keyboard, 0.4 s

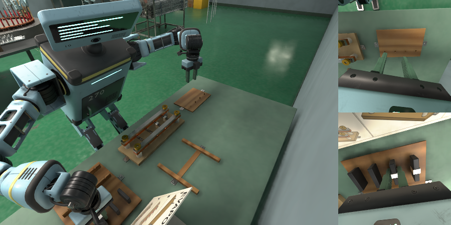R -241 656 226, 0 100 0, -62 0 -78, 16. L 115 521 908, 0 100 0, 80 0 60, 41. Base. Camera 674, -1 65 76, 100 2 0

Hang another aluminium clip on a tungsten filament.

R> r18 x2
